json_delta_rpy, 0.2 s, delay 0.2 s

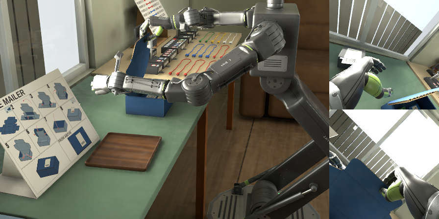R 556 -20 295, 63 0 -77, 76 18 62, 0, tips 16 39 123, 20 52 124, 4 49 124, -13 48 121, -28 51 109. L 652 172 151, 0 -90 -43, -100 0 0, 60, tips 15 -9 125, 21 -84 126, 4 -84 125, -13 -85 122, -27 -84 111. Base. Camera 54 1815 727, 20 -91 -37, -98 -22 -1

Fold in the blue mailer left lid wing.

{"right": {"position": {"x": -11.7, "y": 0.2, "z": -3.8}, "rotation": {"roll": -0.1, "pitch": -3.0, "yaw": -0.4}, "grip": 0.01}}
